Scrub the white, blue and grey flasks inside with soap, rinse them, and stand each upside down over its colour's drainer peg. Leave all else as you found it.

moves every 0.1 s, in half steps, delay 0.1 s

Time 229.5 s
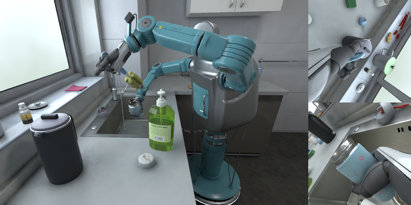C523 R468610471541528413412536470026t514522622i521568623m503559623e505562578 L443516380400500501500407537000t564404579i522455560m504456555e553511364

hold
hold
hold
hold
hold
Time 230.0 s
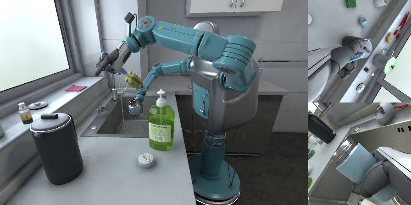C523 R468610471541528413412536470026t514522622i521568623m503559623e505562578 L443516380400500501500407537000t564404579i522455560m504456555e553511364

hold
hold
hold
hold
hold
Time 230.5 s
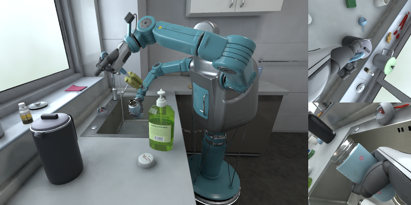C523 R468610471541528413412536470026t514522622i521568623m503559623e505562578 L443516380400500501500407537000t564404579i522455560m504456555e553511364

hold
hold
hold
hold
hold
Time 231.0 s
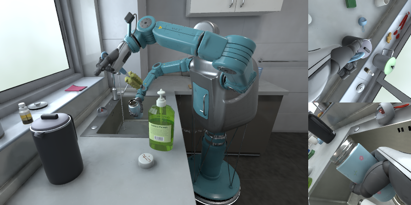C523 R468610471541528413412536470026t514522622i521568623m503559623e505562578 L443516380400500501500407537000t564404579i522455560m504456555e553511364

hold
hold
R491508505501512498500
R482518509503526495500
R475530513503540495500
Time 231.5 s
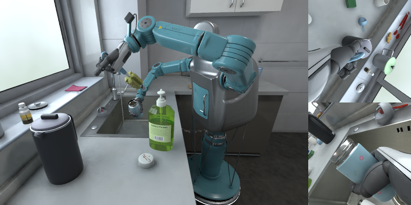C523 R468611471539528412411537473026t514522622i521568623m503559623e504561578 L443516380400500501500407537000t564404579i522455560m504456555e553511364

R467536517504552493500
R461540523506560492500
R458540528508564492500
R462542527509566493500
R466540526511566493500
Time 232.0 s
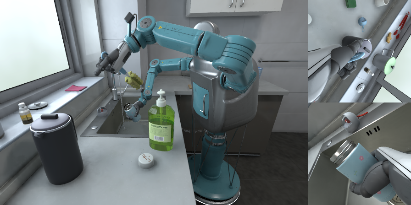C523 R457620476497530405411543517026t514522622i521568623m503559623e499554571 L443516380400500501500407537000t564404579i522455560m504456555e553511364

R468540526511566493500
R470536525511566493500
R474536526509566495500
R478534525509566495500
R482536526510566497500
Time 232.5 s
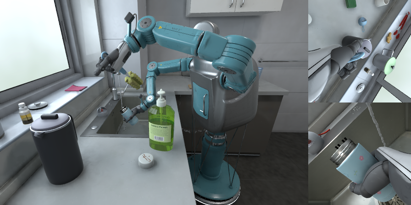C523 R446631484446539425439544566026t514522622i521568623m503559623e494558557 L443516380400500501500407537000t564404579i522455560m504456555e553511364

R485534527509566502500
R492536531508566506500
R499534534508564508500
R502532537507556511500
R497526542505544511500
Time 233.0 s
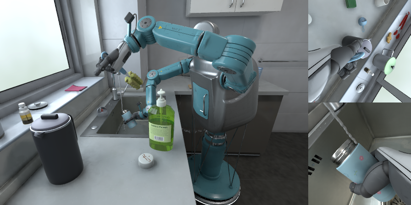C523 R442639493415541466482538591026t514522622i521568623m503559623e495572539 L443516380400500501500407537000t564404579i522455560m504456555e553511364

R479516545504526507500
R463506546
R457500541
R462498535
R477498521
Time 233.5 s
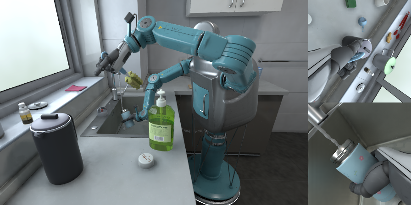C523 R435644507407536491504534594026t514522622i521568623m503559623e497576537 L443516380400500501500407537000t564404579i522455560m504456555e553511364

hold
hold
hold
hold
hold
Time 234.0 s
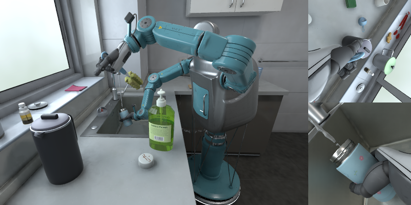C523 R432643509407536491504534594026t514522622i521568623m503559623e497576538 L443516380400500501500407537000t564404579i522455560m504456555e553511364

hold
hold
Ri499486497m502491496
hold
hold
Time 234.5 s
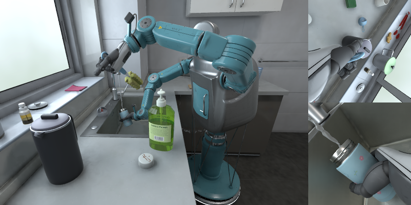C523 R432643509407536491504534594026t514522622i521568623m504559623e497576538 L443516380400500501500407537000t564404579i522455560m504456555e553511364

hold
hold
hold
hold
hold
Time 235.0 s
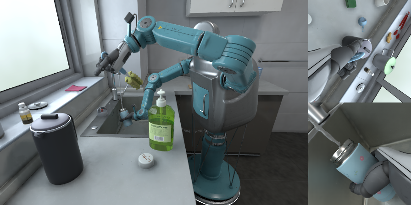C523 R432643509407536491504534594026t514522622i520568623m505559623e497576538 L443516380400500501500407537000t564404579i522455560m504456555e553511364

Ri500487497m500492497
hold
hold
hold
hold
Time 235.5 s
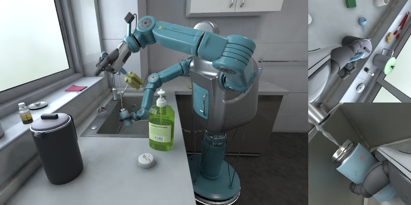C523 R432643509407536491504534594026t514522622i521567623m505559623e497576538 L443516380400500501500407537000t564404579i522455560m504456555e553511364

hold
hold
Rt505531490i499488498
hold
hold
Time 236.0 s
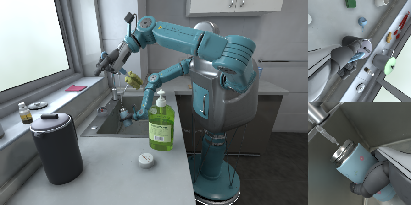C523 R432643509407536491504534594026t514522622i521568623m505559623e497576538 L443516380400500501500407537000t564404579i522455560m504456555e553511364

hold
hold
hold
hold
hold
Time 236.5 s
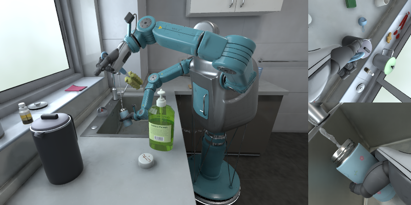C523 R432643509407536491504534594026t515523622i520568623m505559623e497576538 L443516380400500501500407537000t564404579i522455560m504456555e553511364

hold
hold
hold
hold
hold
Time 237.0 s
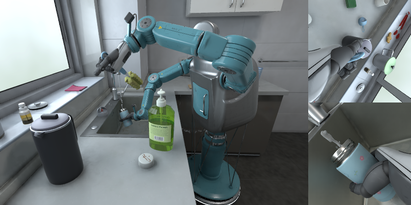C523 R432644509407536491504534594026t515523622i520568623m505559623e497576538 L443516380400500501500407537000t564404579i522455560m504456555e553511364

hold
R504498499
R519498485
R533496468496500501500
R538486456476502511500t504535489i500481495m500488497
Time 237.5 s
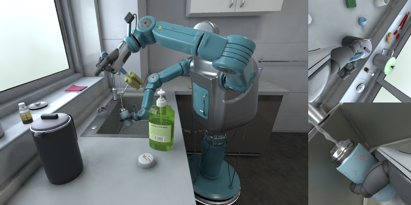C523 R434644508407536491504534594026t515523622i520568623m505559623e497576538 L443516381400500501500407537000t564404579i522455560m504456555e553511364

R532472458453504523500
R516464469434506531500
R500460477424508531500
R491458484417508529500
R491460488416506527500
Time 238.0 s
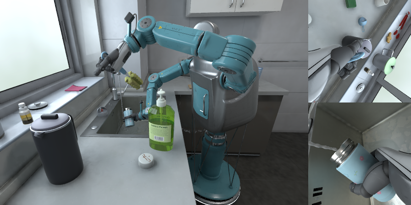C523 R439636498402510485496572569026t514522622i521567622m505559624e498577543 L443516380400500501500407537000t564404579i522455560m504456555e553511364

R493462489415504523500
R495466489414504518500
R497468488412504512500e516506550
R498470486413502507500e517508545
R502474483411502502500e519512540
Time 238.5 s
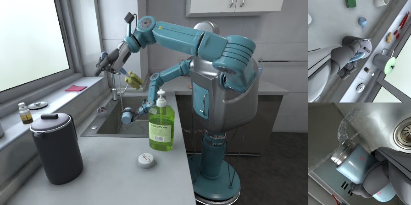C523 R437626496402482494482598506026t514522622i521567622m505559624e501579557 L443516380400500501500407537000t564404579i522455560m504456555e553511364

R502478479412504495500
R503480472414504488500
R501484466415504484500
R501490465418506481500
R500496463424506481500e515526496
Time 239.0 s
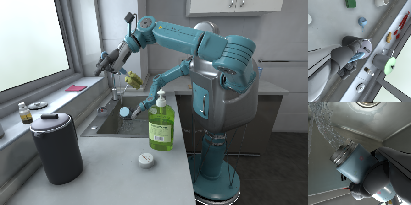C523 R438620490401490514483568429026t515522622i521567622m505559624e507584564 L443516380400500501500407537000t564404579i522455560m504456555e553512364

R501500466440506485500
R501502475458504489500
R501502487478502494500
R501500498496500499500
R501498510516498504500
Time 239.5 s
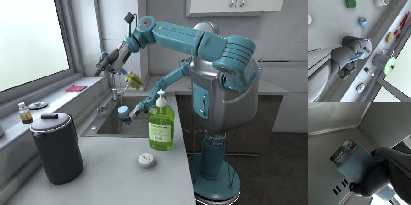C523 R438620483402510518485529405026t515522622i521566622m505559624e510590562 L443516380400500501500407537000t564404579i522455560m504456555e553512364

R501496518531496508500
R500498529551494513500
R499502535567492517500
R500508537579492518500e480466501
R499514535585494516500e478470489
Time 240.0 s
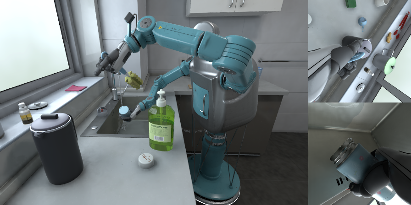C523 R438619488401495515485558420026t515522622i521566622m505559624e508585564 L443516380400500501500407537000t564404579i522455560m504456555e553512364

R498518530587496513500e478478479
R499520525587496507500e477482471
R499522519587496501500e476482465
R500524515588498495500
R503528512588498488500
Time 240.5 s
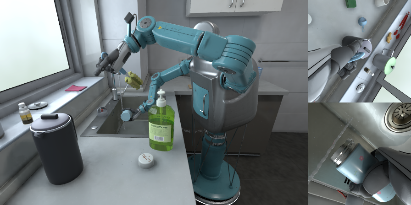C523 R437624495402479497480597485026t515522622i521566622m505559624e502579559 L443516380400500501500407537000t564404579i522455560m504456555e553511364

R505530511587496484500
R507534511585496479500
R509536510584496475500
R509540512583494469500
R505540517580494468500
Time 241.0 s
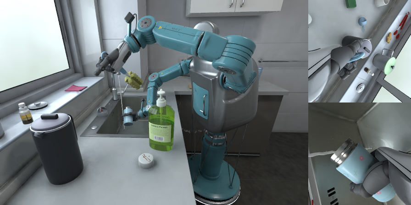C523 R439633498401503484493580559026t515522622i521566622m505559624e498577546 L443516380400500501500407537000t564404579i522455560m504456555e553511364

R491536529572494468500
R477530537560494471500
R466518541536496480500
R464506537
R476500525
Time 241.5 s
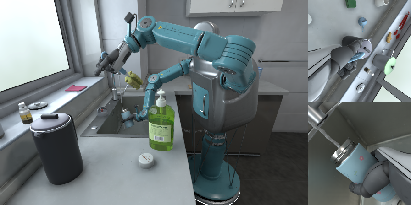C523 R435643506407535490503535594026t515522622i521566622m505559624e497577537 L443516380400500501500407537000t564404579i522455560m504456555e553512364

hold
R500498500
Rt503537488
hold
hold
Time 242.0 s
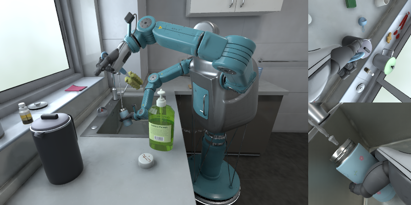C523 R432643509407536490503535594026t515522622i521566622m505559624e497576539 L443516380400500501500407537000t564404579i522455560m504456555e553512364

hold
hold
hold
hold
hold
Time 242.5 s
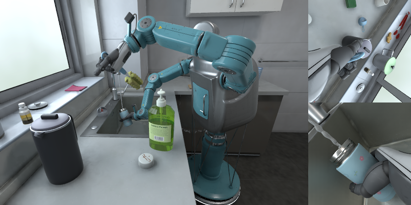C523 R432643509407536490503535594026t514522622i521566622m505559624e497576539 L443516380400500501500407537000t564404579i522455560m504456555e553512364

hold
hold
hold
hold
hold
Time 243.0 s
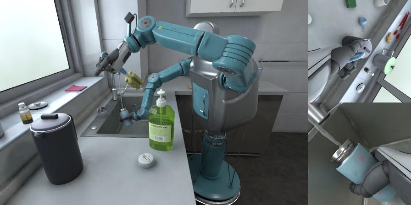C523 R432643509407536490503535594026t514522622i521566622m505559624e497576539 L443516380400500501500407537000t564404579i522455560m504456555e553512364

hold
hold
hold
hold
hold
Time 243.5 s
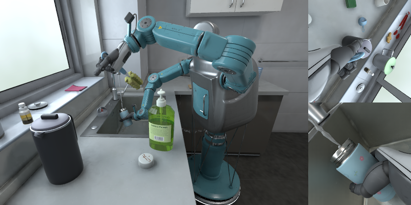C523 R432643509407536490503535594026t514522622i521566622m505559624e497576539 L443516380400500501500407537000t564404579i522455560m504456555e553512364

hold
hold
hold
hold
Rt505537488i499482495
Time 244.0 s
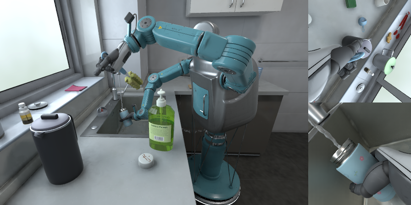C523 R432643509407536490503535594026t514522622i521566622m505559624e497576539 L443516380400500501500407537000t564404579i522455560m504456555e553512364

hold
hold
hold
hold
hold
